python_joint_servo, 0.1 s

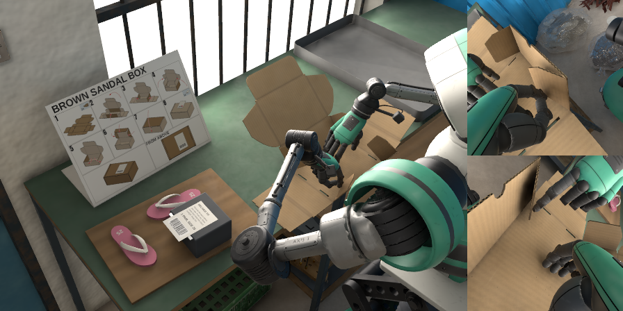R joints 30 55 -38 111 80 -72 -56, 408 -183 843, 9 -11 -99, 1 99 -11, 70, tips 15 4 125, 21 89 125, 4 90 125, -12 90 122, -27 92 108. L joints 48 32 -63 110 70 -75 -35, 356 -14 854, 3 11 -99, 16 98 11, 0, tips 32 -78 95, 28 -107 123, 5 -40 64, -10 -38 59, -22 -37 54. Torso joints 277. Base. Camera -189 792 1867, 54 -48 -69, -66 -75 1
right.servo_j([0.524, 0.961, -0.663, 1.936, 1.389, -1.250, -0.975])
right.gripper.move(0.070)
right.move_thumb(0.015, 0.004, 0.125)
right.move_index(0.021, 0.089, 0.125)
right.move_middle(0.004, 0.090, 0.125)
right.move_ring(-0.012, 0.090, 0.122)
right.move_little(-0.027, 0.092, 0.108)
left.servo_j([0.845, 0.550, -1.099, 1.921, 1.216, -1.311, -0.609])
left.gripper.move(0.000)
left.move_thumb(0.032, -0.078, 0.095)
left.move_index(0.028, -0.107, 0.123)
left.move_middle(0.005, -0.040, 0.064)
left.move_ring(-0.010, -0.038, 0.059)
left.move_little(-0.022, -0.037, 0.054)
torso.move(0.277)
base.move(0.000, 0.000, 0.000)

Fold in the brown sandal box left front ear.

right.servo_j([0.528, 0.948, -0.686, 1.927, 1.350, -1.254, -0.960])
right.gripper.move(0.076)
right.move_index(0.021, 0.100, 0.124)
right.move_middle(0.004, 0.089, 0.125)
right.move_little(-0.028, 0.092, 0.108)
left.servo_j([0.827, 0.591, -1.055, 1.915, 1.255, -1.280, -0.630])
left.move_index(0.029, -0.110, 0.122)
